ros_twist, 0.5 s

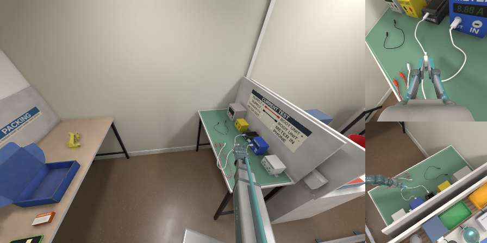R 795 -50 81, 80 -11 -58, -37 -86 -35, 8. Base. Camera 37 195 877, 74 23 -63, 29 -96 0

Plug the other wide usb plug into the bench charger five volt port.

twist: {linear: {x: -0.101, y: -0.089, z: 0.003}, angular: {x: 0.45, y: -0.41, z: -0.31}}
gripper: {position: 0.000}
cmd_vel: {linear: {x: 0.000, y: 0.000}, angular: {z: 0.000}}
